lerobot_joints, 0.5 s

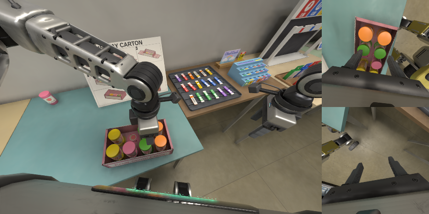R joints 99 79 -108 125 87 -82 -18, 339 -318 127, 0 0 -100, 90 -43 0, 73. L joints 106 24 -109 131 94 -74 30, 273 68 140, -1 5 -100, -96 -30 0, 72. Torso joints 417. Base. Head 6 52. Camera 115 8 483, 61 6 -79, 10 -99 0
{"right_j1.pos": 99.4, "right_j2.pos": 78.7, "right_j3.pos": -107.7, "right_j4.pos": 125.1, "right_j5.pos": 86.5, "right_j6.pos": -81.9, "right_j7.pos": -18.2, "right_grip.pos": 66, "left_j1.pos": 105.6, "left_j2.pos": 24.4, "left_j3.pos": -109.0, "left_j4.pos": 130.8, "left_j5.pos": 94.3, "left_j6.pos": -74.2, "left_j7.pos": 30.5, "left_grip.pos": 66, "t1.pos": 417.1, "forward.pos": 0.0, "left.pos": 0.0, "turn_left.pos": 0.0, "pan.pos": 5.9, "tilt.pos": 52.1}

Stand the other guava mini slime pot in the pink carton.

{"right_j1.pos": 99.5, "right_j2.pos": 78.6, "right_j3.pos": -107.7, "right_j4.pos": 125.1, "right_j5.pos": 86.6, "right_j6.pos": -82.0, "right_j7.pos": -18.2, "right_grip.pos": 66, "left_j1.pos": 107.8, "left_j2.pos": 48.2, "left_j3.pos": -116.0, "left_j4.pos": 131.2, "left_j5.pos": 90.8, "left_j6.pos": -79.0, "left_j7.pos": 5.5, "left_grip.pos": 66, "t1.pos": 416.5, "forward.pos": 0.0, "left.pos": 0.0, "turn_left.pos": 0.0, "pan.pos": 5.9, "tilt.pos": 52.0}
